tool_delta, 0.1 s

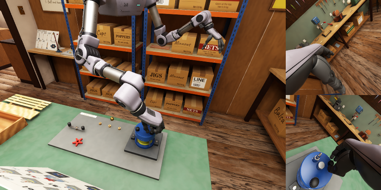R 59 480 449, 3 100 -1, 100 -3 7, 22, tips 15 28 124, 22 65 125, 5 65 125, -11 40 66, -27 37 60. L 495 259 1014, 0 100 0, -83 0 55, 96, tips 15 12 123, 26 -105 124, 5 -106 125, -16 -106 122, -40 -102 103. Base. Camera 612, 2 55 84, 100 -4 0

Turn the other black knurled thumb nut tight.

R499500501499504448499t500502500i500499500m500499500r500500499l500500500 L500499500 B500500500
